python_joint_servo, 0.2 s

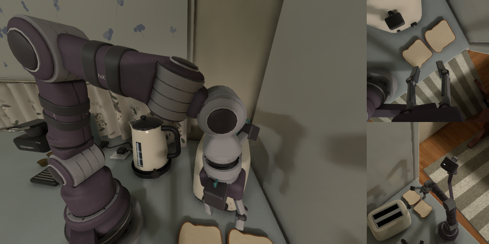R joints 59 12 6 101 -9 58 -69, 183 -204 945, 18 -6 -98, 39 -91 12, 37. Camera 54 -265 1170, 54 74 -41, 81 -59 0
arm.servo_j([1.033, 0.212, 0.103, 1.763, -0.163, 1.011, -1.196])
arm.gripper.move(0.037)

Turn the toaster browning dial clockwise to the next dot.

arm.servo_j([1.068, 0.322, 0.100, 2.012, -0.300, 0.553, -1.348])
